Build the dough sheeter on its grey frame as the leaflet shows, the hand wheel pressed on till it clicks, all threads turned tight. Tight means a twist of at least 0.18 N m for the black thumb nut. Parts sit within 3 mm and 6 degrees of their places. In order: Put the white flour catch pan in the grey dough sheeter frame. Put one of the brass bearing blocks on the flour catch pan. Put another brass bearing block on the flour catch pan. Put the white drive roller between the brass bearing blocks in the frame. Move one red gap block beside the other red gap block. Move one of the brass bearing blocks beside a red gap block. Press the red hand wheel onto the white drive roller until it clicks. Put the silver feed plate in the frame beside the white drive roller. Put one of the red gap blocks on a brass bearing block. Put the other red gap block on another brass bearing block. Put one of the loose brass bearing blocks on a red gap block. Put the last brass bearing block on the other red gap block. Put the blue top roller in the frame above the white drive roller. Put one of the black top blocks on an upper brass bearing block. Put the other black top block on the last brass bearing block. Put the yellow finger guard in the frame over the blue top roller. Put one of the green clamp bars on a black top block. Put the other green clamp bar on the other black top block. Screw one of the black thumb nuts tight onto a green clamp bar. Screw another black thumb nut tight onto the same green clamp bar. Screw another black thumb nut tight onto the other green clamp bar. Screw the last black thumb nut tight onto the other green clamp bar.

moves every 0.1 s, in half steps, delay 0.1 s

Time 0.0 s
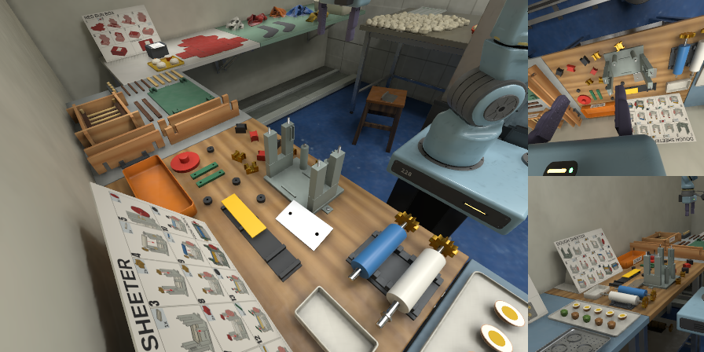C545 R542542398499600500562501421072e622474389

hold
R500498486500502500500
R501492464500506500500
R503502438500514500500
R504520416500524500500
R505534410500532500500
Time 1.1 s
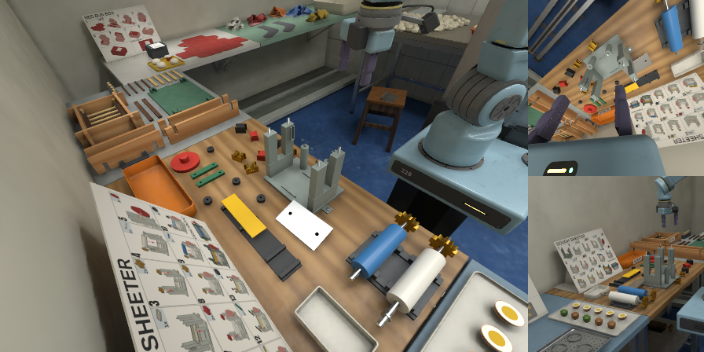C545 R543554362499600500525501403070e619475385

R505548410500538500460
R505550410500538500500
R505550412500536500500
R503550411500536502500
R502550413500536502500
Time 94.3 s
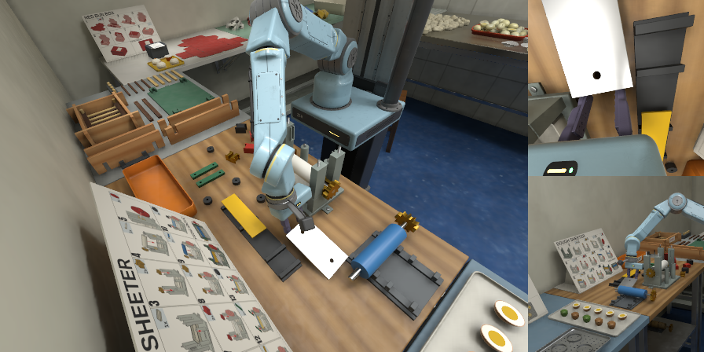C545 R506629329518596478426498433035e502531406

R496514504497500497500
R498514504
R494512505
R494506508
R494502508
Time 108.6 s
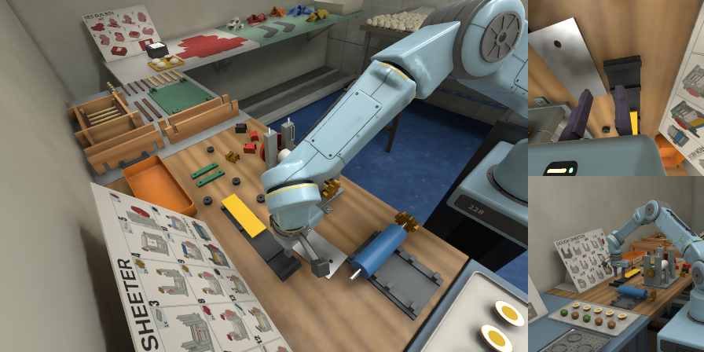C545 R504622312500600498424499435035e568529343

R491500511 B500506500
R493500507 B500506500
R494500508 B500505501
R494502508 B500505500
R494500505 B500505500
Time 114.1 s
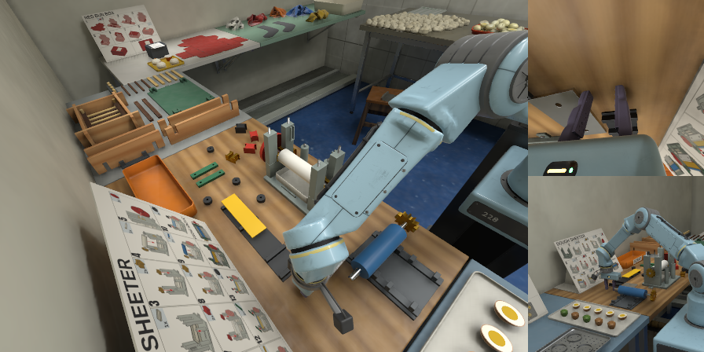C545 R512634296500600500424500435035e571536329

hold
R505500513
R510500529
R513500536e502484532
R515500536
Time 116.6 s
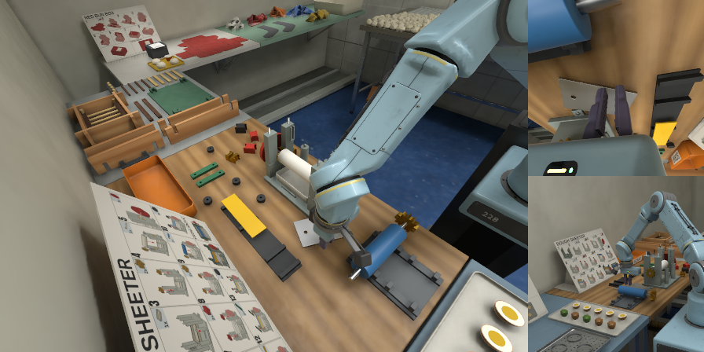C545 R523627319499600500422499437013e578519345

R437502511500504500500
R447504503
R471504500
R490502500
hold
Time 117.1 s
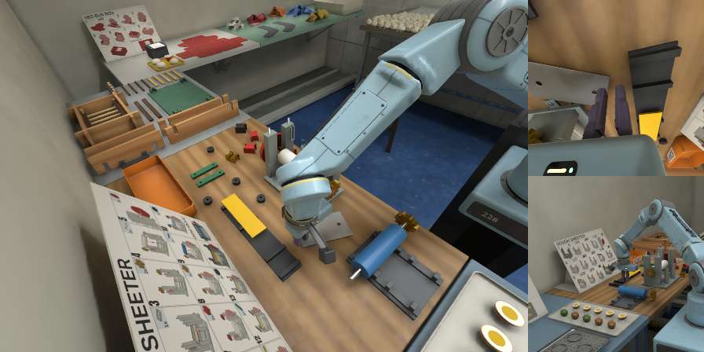C545 R510627321500600500421500439013e573529346

R500500500
hold
hold
hold
R497502507498512500488
R493504514498524500500
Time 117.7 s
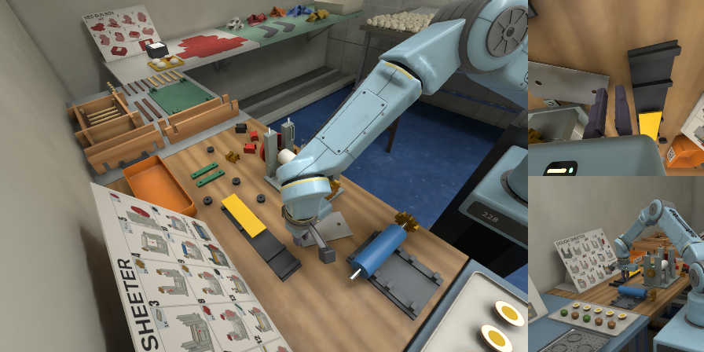C545 R510627321499600500421500439013e573528346

R489506518500528500500
R489510518500530500500
R492514520500532500500
R493516518500532500500
R497516513500528500500
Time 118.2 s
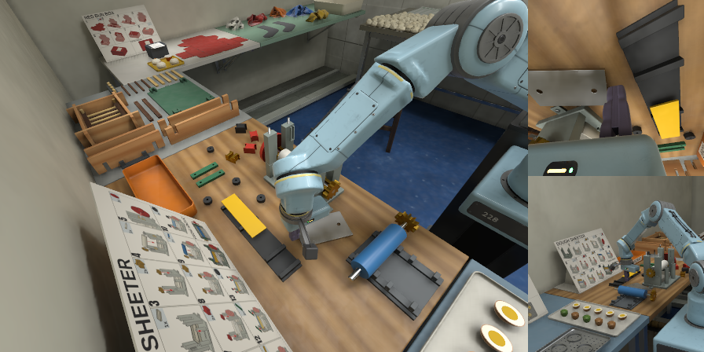C545 R508629326499600499407499462000e572530346

R499516506500524500500
R501510504500514500500
hold
hold
hold
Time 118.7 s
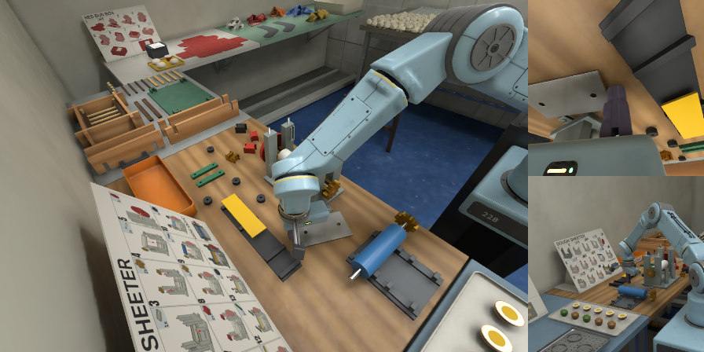C545 R508632328499600499402499479000e571532346

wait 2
R502508500
R508516500
R524512505
R538502509500498500500
R548500507500492500500
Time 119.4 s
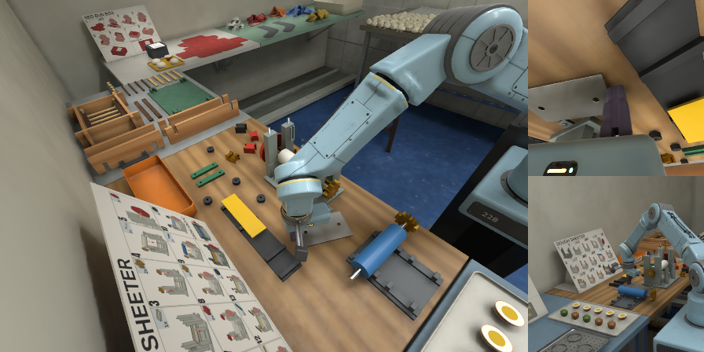C545 R510635328499600499402499478000e572531346

R550500504500486500500e515472515
R549500500500480500500
R547500501500476500500
R549500500500474498500
R548500505500476498500
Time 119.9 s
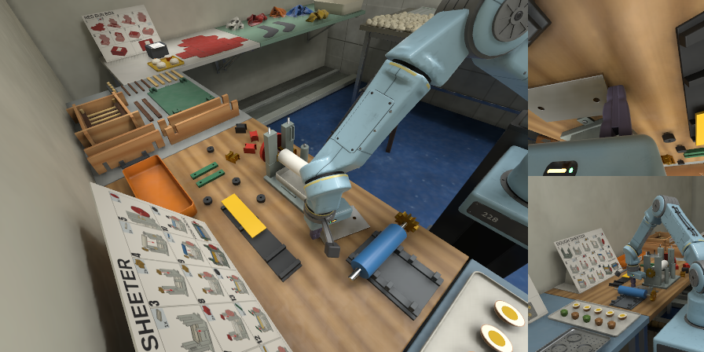C545 R523635329499600499407498464000e576523349

R545500511500484500500
R544500517502492500500
R544500524502496500500
R541500522
R544500524
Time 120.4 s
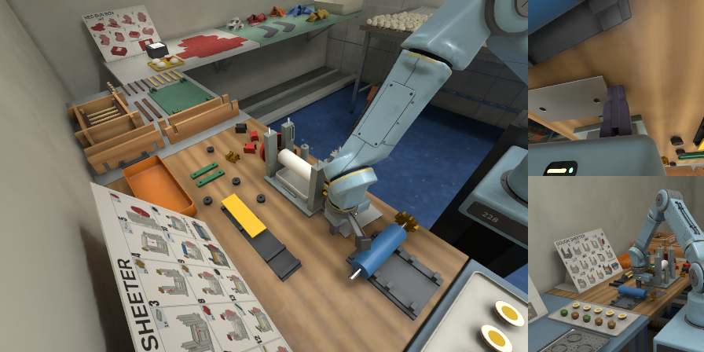C545 R535635332499600500412499452000e580517351

R542500524
R542500524
R542500524
R539500521
R532500518
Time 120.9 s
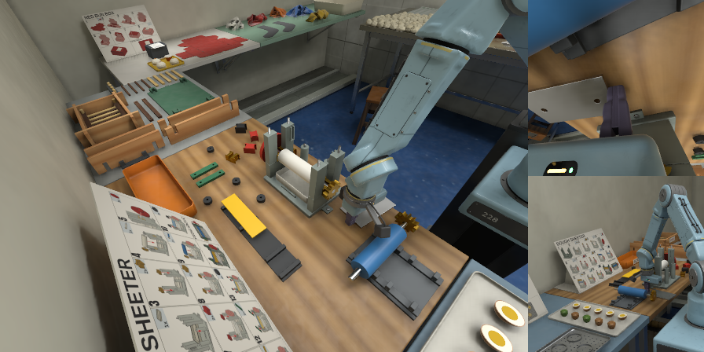C545 R547635339499600500412499452000e585512353

R519500512e505494515
Re500500512
R500500500
hold
hold
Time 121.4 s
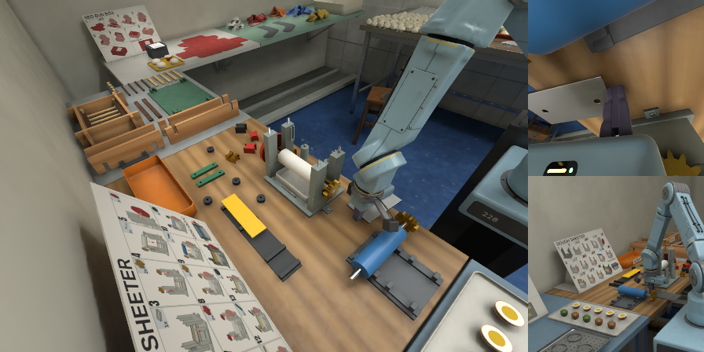C545 R551635341499600500412499452000e586510356

hold
R498488498
R495470497498500498500
R498446498493496497500
R500430502485488499500
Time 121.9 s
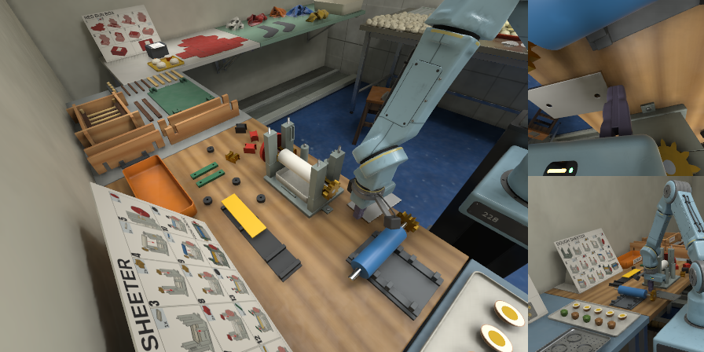C545 R551630341500600498413499451000e588508357

R503426504475480497500e549472578
R505428505464472495500e549482590
R507430507459468498524e547490590
R511430514455468501500e549496590
R510430520453468501500e548508594
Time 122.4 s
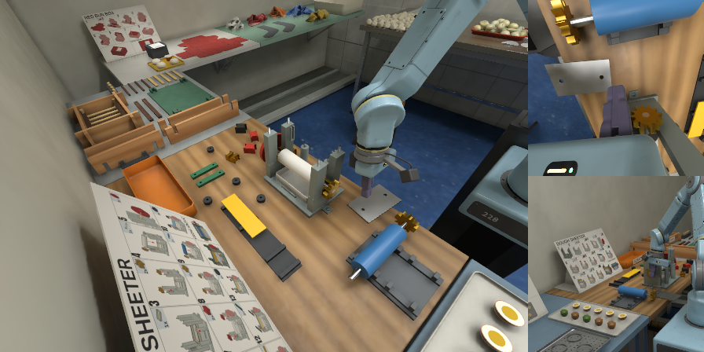C545 R552609343505595471426484435000e601501376

R514438528452468506500
R521444541449468508500
R527454552447468511500
R529476563444468515500
R535500572437468521500
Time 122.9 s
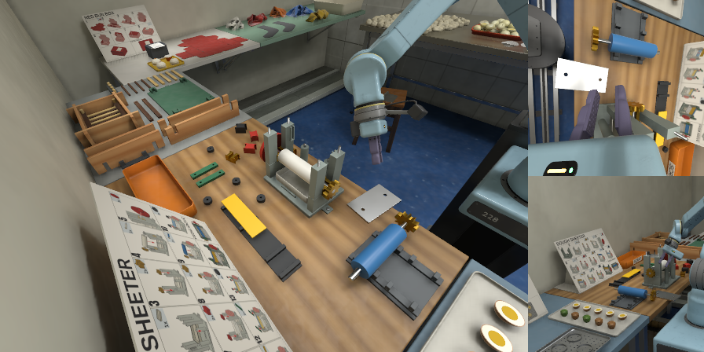C545 R559594355513571431453443433024e617513411

R535526572433472524500e538624619
R534548565434476526500e522624589
R532562555434480528500e510626569
R528568547437486529500e503628555
R526576540439490531500e496632542
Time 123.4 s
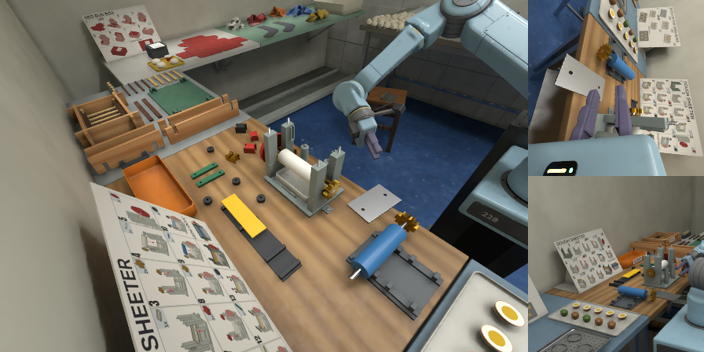C545 R567605371518528406482407469024e623539432

R524574528448496527500e495614526
R523568512465498517500e493592514
R516550499485498507500e497558507
R507528494496500503500
hold
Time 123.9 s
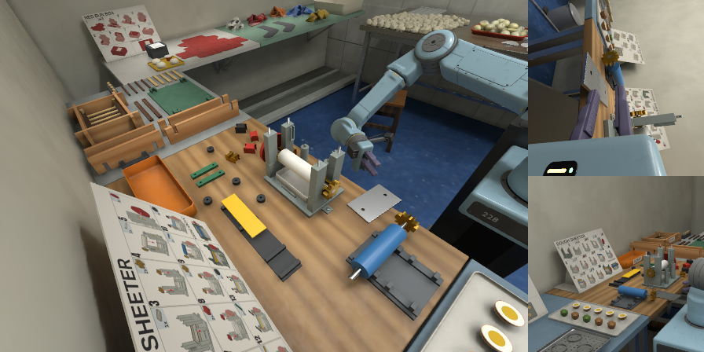C545 R573622375519499402499400501024e622567439

hold
hold
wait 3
R500516500500498500500
R498532500
R498542500
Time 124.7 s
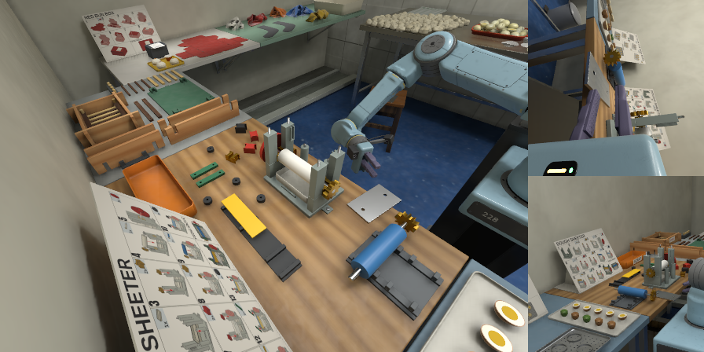C545 R573624375519500402500400500024e622569439

R498538500500498502500
R500528498
R499516496
R503506485
R505500474
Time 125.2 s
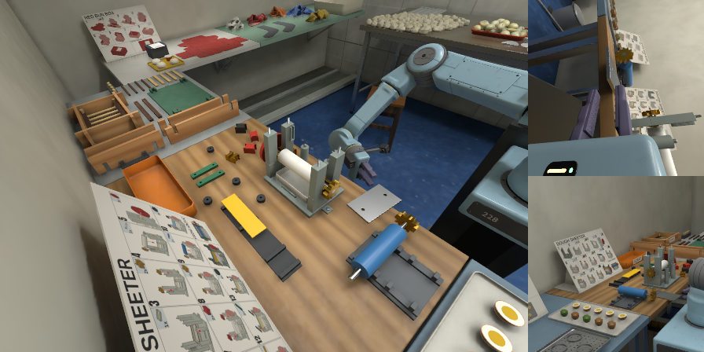C545 R572632375521500402500400500024e620576438

R508500468
R508500468
R507502472
R504506479
R503508487
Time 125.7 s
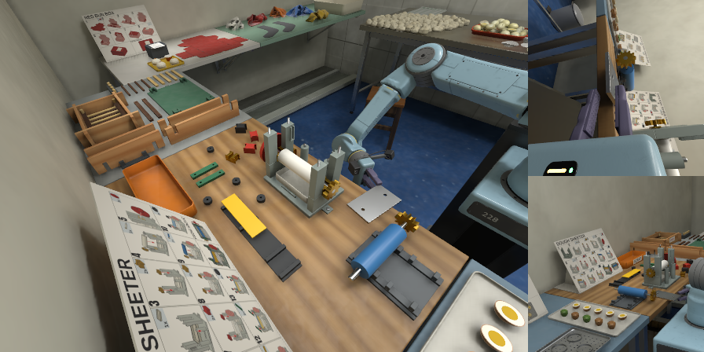C545 R574632367521500402500400500024e618575437

R503506493502500500476
hold
R500500498500500500500
hold
hold
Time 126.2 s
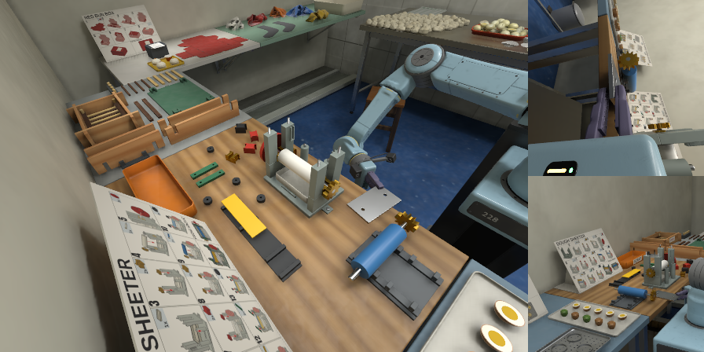C545 R575634365520500402500400500006e618576437

hold
hold
Re486484493
Re468468482
Re458456474
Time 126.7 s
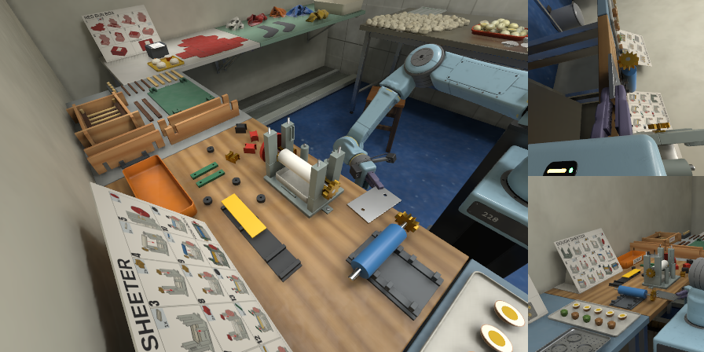C545 R575634365520500402500400500006e615572435

Re455458470
Re457464470
Re456462466
R498500500e458470466
R498498500e463472467
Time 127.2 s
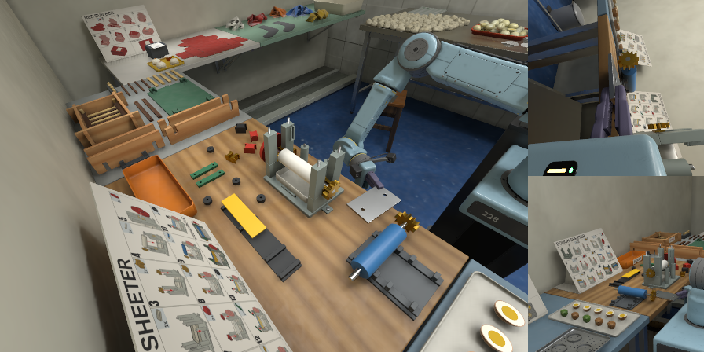C545 R575634365521500402500400500005e605564428

R498480502500502500500e481462477
R501458504500504500500
R503438516500516500500
R501424526498532500500
R502420532498546500500
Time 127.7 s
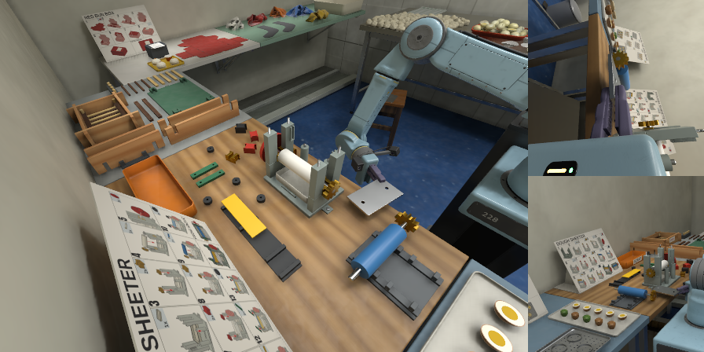C545 R574625367515501401500400499005e603551424

R499420535498556500500
R493426538500560500500
R488430539500560500500
R479434537498560500500
R468440535498558500500
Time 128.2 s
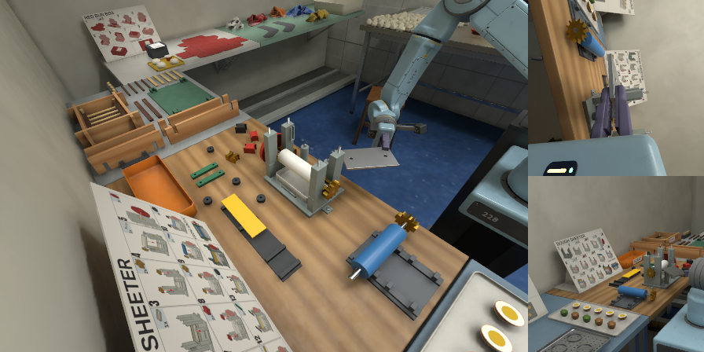C545 R573604377464501407500400499005e624528427

R452450534500560500500
R436462527500560500500
R428488508498554500500e468482472
R425512491498550502500e425500464
R423530475500548502500e407522466
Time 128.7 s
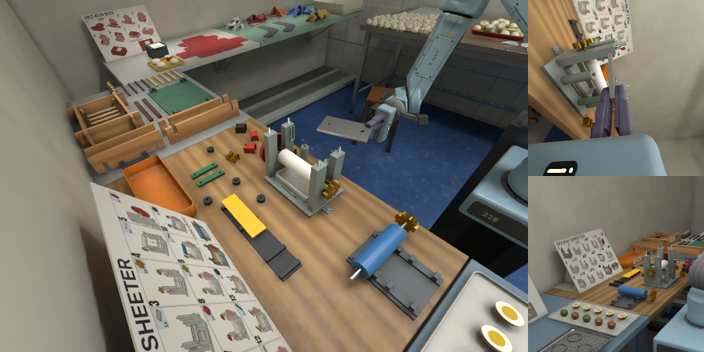C545 R559593384420500440500400500005e628516420

R427546462500544500500e407544476
R441550461500532500500e420556488
R458544466500516500500e439550492
R475528479e465534497
R490512490500500500500e485514499
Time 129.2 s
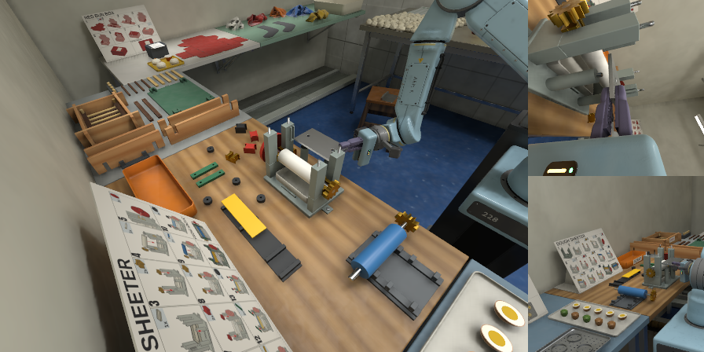C545 R542603376405500469500400500005e607526414

Re498504498
hold
hold
hold
hold
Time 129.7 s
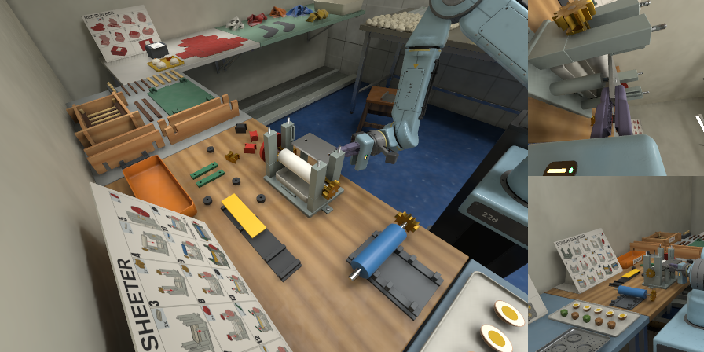C545 R541605375405500470500400500005e605528414

R497498496500500502500
R494498493503498504500
R495502495
R498506498
R500508500
R500510500
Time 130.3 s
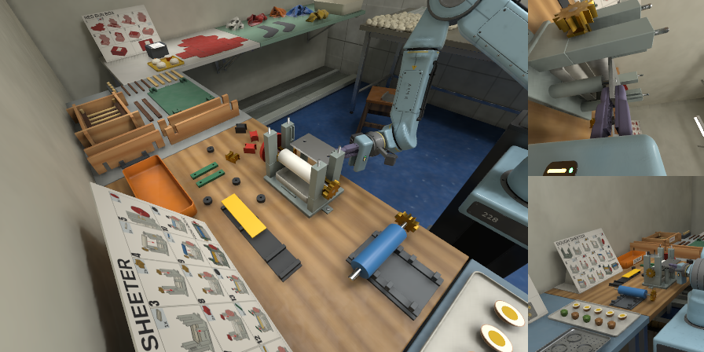C545 R540606374405499469501400499005e604529414

R500512500
R500516500
R498514500
hold
R498500500
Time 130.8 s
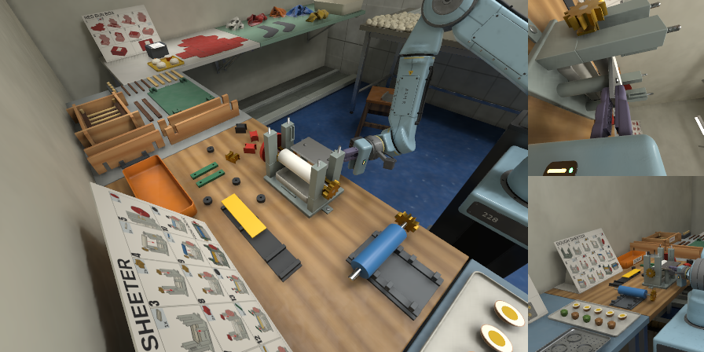C545 R540609374405499469501400499005e603532415

hold
R498500500500500500510
hold
hold
hold
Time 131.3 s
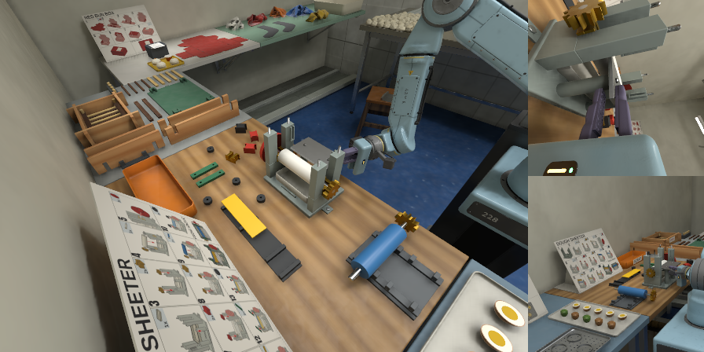C545 R540609374405499468501400499016e603532415

R502500500
R511498502
R524496507
R544494516
R556490523502498502500e547490531
R542470534515484505500
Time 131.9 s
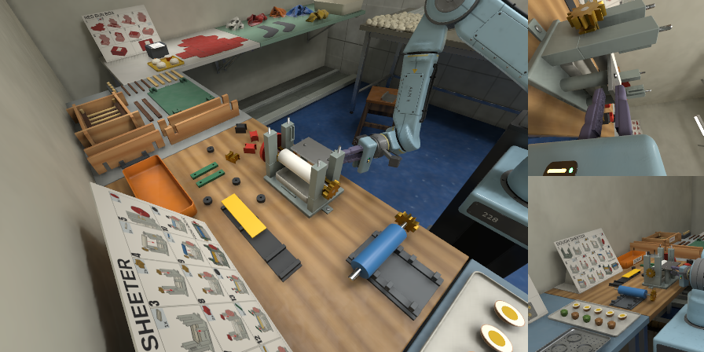C545 R546608376405499469501400499016e607531417

R516450540529468510500
R491454535542456516500
R476468531549450519500
R465478528551446520500
R461484528553446518526
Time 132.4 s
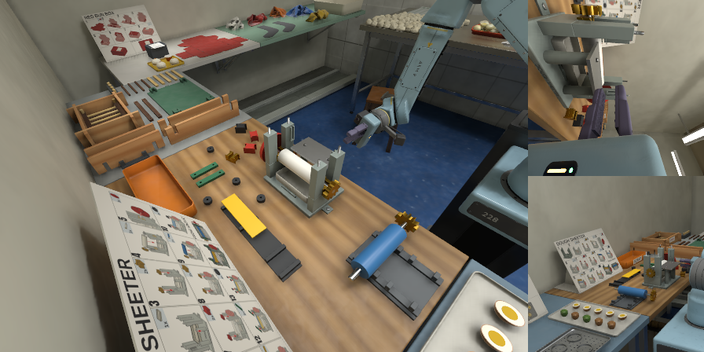C545 R549598385419503442516405472016e617519416

R459492529553446518500
R459498527551446520500
R459504527551446520500
R458508525551446518500
R456512525551448518500
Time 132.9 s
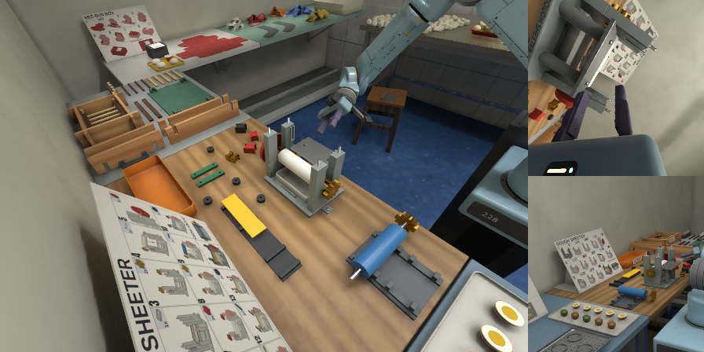C545 R538596393455529416553433448042e610520412

R455516530551448518500
R455520530551446518500
R455524530553446520500
R457526527551448520500
R457528529551448520500
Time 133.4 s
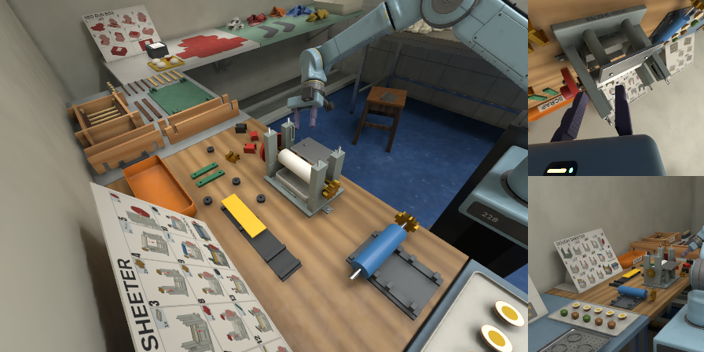C545 R525601401489565425586469460042e596530407

R453534530553446518500
R453534530553446518500
R451538530551446518500
R447542531547450519500
R446544527533464514500
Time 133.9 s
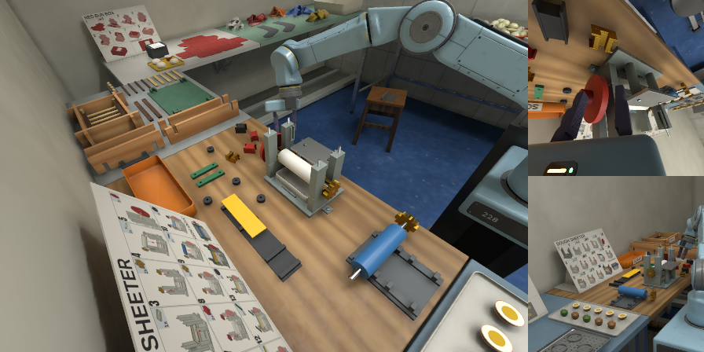C545 R513609410504593463600496500042e583540397

R455538521518482507500
R476526511507494503500
R492510502
hold
R500500502500500500500
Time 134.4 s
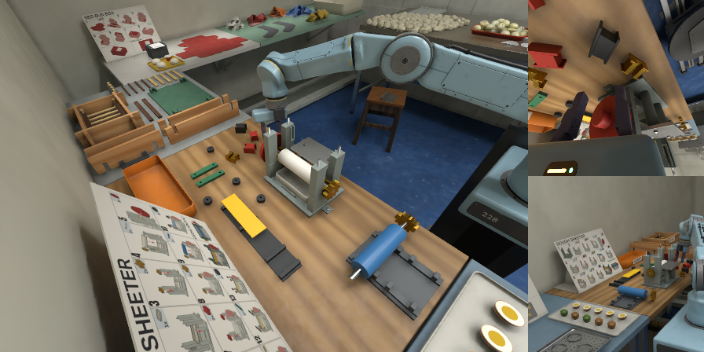C545 R504617414503598480598501517042e576552392

hold
B500499500
B500491500
R500502500 B500477500
B500462500
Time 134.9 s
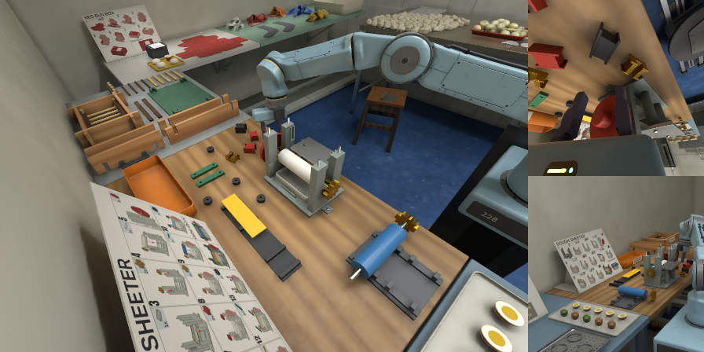C545 R503617415503598480598501518042e575552393

B500453500
B500450501
B500452501
R500500500 B500462500
B500479500
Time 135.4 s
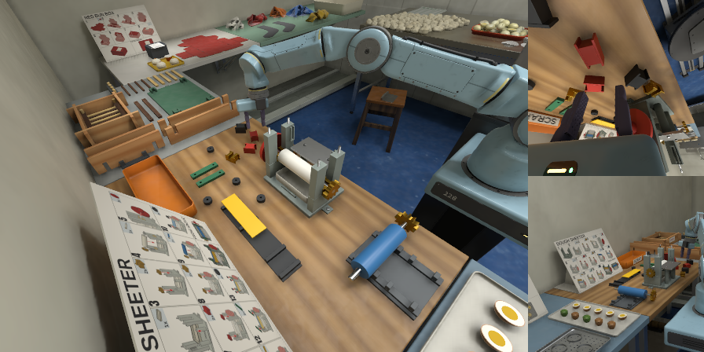C545 R487617434503598480598501518042e560552412

hold
hold
hold
hold
hold
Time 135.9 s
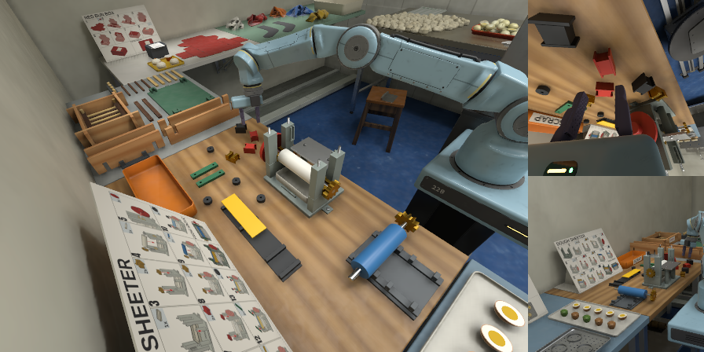C545 R484617438503598480598501518042e557552416

hold
R500512500
R500522502
R500526502
R500520500
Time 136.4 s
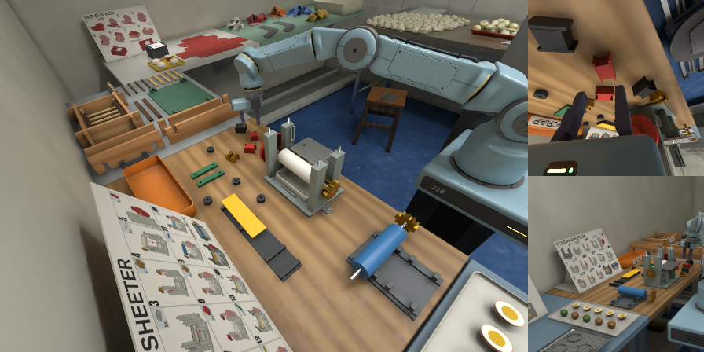C545 R484620439503598480598501518042e557553417

R500512500
R500504500
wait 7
R500500498
hold
hold
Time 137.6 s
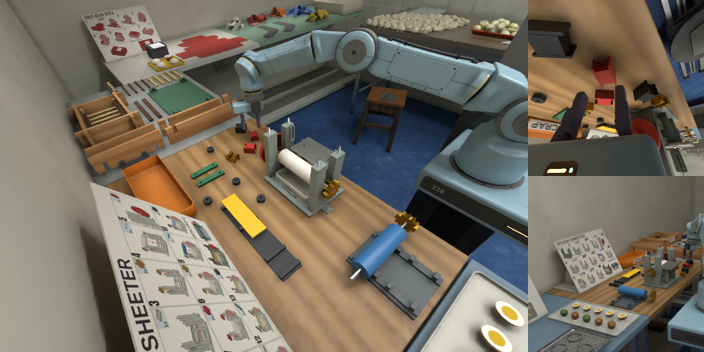C545 R484622438503598480598501518042e556554417

hold
R502512498500500498500
R501524496
R501532494
R501530494
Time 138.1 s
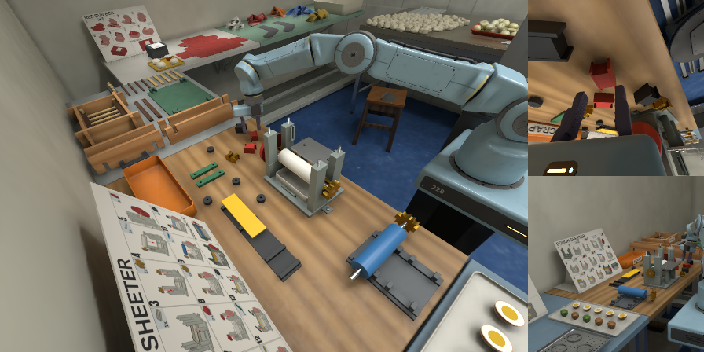C545 R484626438504598480598500518042e556555417

R499524494
R497516496500500500460
R498508498500500500460
R500504500500500500461
hold
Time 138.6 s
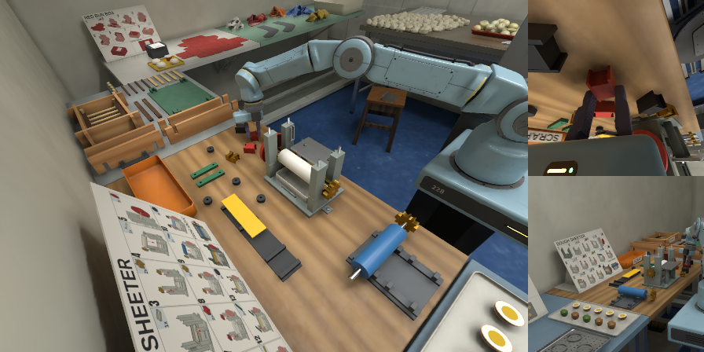C545 R484630437504598480598500518028e555558417

hold
hold
R500498500
R501480496
R502456491500504500500
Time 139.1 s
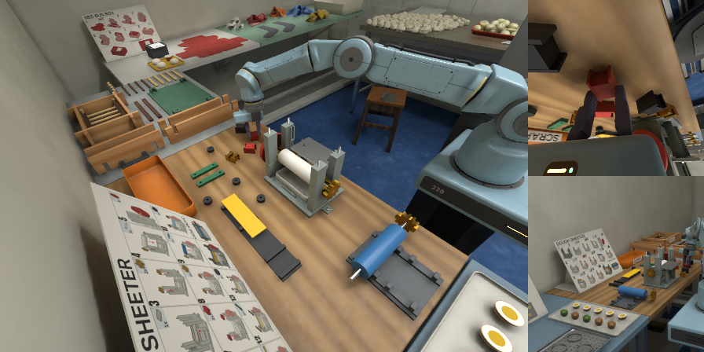C545 R484630436504598480598500518027e555558417

R507432474500516500500
R516424458500528500500
R521422443502538500500
R524428436502546500500
R525434432500550500500
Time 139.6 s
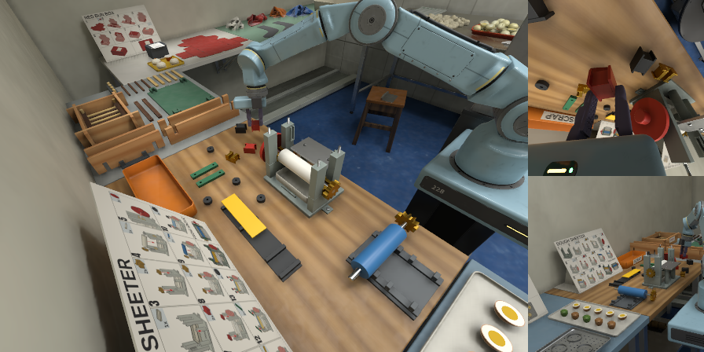C545 R488612426499598480600500494027e561536413

R527436431500550500500
R527438431500548500500
R526442427500548500500
R529444423500550500500
R531446422500550500500
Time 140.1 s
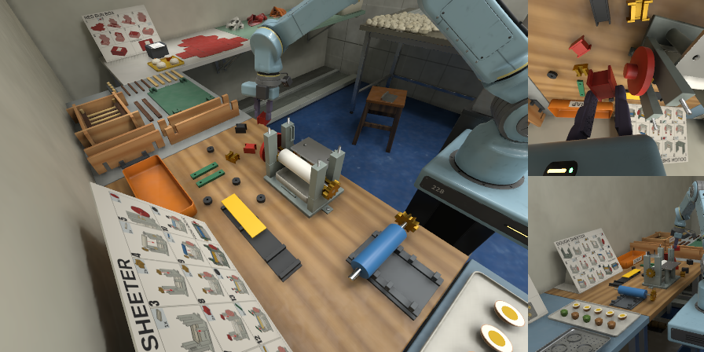C545 R495595406489598483586501449027e571511399

R531452420500548500500
R530462425500540500500
R525482434500526498500
R519502451500512498500
R509508476
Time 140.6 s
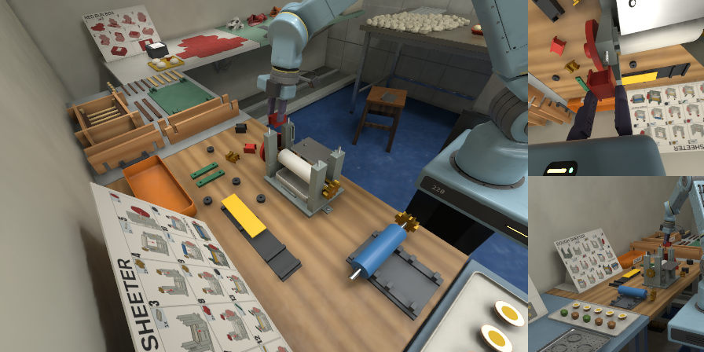C545 R502585386483598487563500422027e582496383

hold
hold
hold
R500502498
hold
R500500500
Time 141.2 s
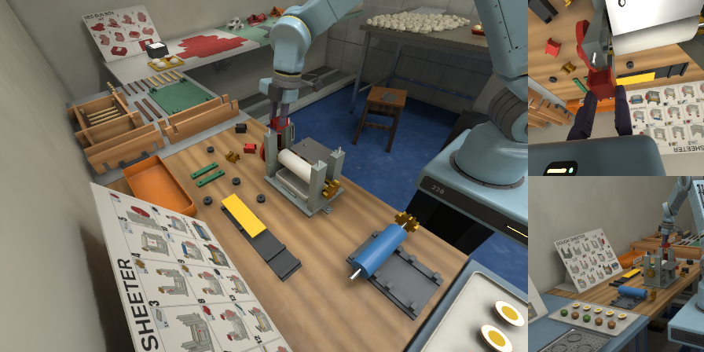C545 R503586384484598487562500422027e582496381

hold
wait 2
R498502502502502502500
R496506503
R498510500
R500512502
